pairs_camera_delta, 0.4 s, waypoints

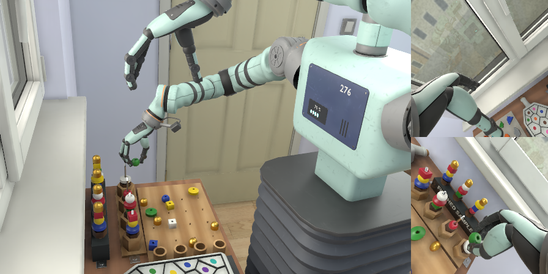R -201 69 1087, -7 89 45, -91 13 -40, 19, tips 13 24 104, 20 55 105, 5 55 105. L -58 -85 548, -8 89 45, 92 -10 37, 81, tips 13 10 103, 18 -89 104, 3 -90 105. Base. Camera 705, 8 -89 -45

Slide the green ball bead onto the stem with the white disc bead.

R: position x=-33 y=-10 z=+14 rotation rx=+0.1 ry=-1.1 rz=-0.2 grip=-15 thumb thumb_x=+1 thumb_y=+10 thumb_z=-2 index index_x=-1 index_y=-4 index_z=-1 middle middle_x=+0 middle_y=-5 middle_z=-2 | L: position x=+0 y=+0 z=+0 | base forward=+0 left=+0 turn_left=+0.0
